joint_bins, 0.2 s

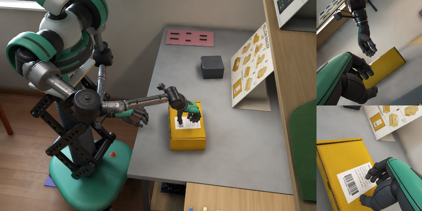R joints 77 19 -84 63 87 -53 -19, 585 4 919, -5 -6 -100, 51 86 -8, 36, tips 15 21 125, 21 72 125, 5 73 125, -12 73 121, -28 75 109. L joints 4 9 -67 92 -86 -77 95, 391 -27 848, 77 16 -62, -61 -10 -79, 24, tips 15 -28 124, 21 -66 125, 4 -66 125, -13 -67 122, -27 -68 109. Torso joints 321. Base. Camera 868 -988 2000, -28 66 -70, 93 38 -1

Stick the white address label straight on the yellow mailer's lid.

135 117 116 121 99 130 202 96 128 128 128 128 128 128 128 128 128 128 128 128 128 128 128 128 128 128 128 128 128 128 63 128 128 128 128 128 128 128 128 128 128 128 128 128 128 128 128 128 128 128
